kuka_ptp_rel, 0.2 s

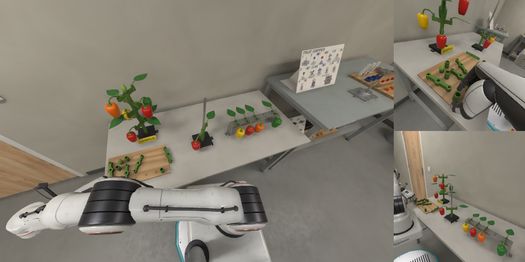R joints -87 60 64 -66 102 135, 255 623 44, 31 15 -94, 50 -87 3, 19, tips 21 38 176, 22 95 178, 9 62 105, -14 57 94, -30 56 85. Torso joints 463. Base. Camera 14 153 801, 60 -6 -80, -9 -100 0

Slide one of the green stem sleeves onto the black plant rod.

GRIP(15.6)
SET_thumb({thumb_x -0.1, thumb_y 3.3, thumb_z 0.9})
SET_index({index_x 0.3, index_y -4.9, index_z 0.0})
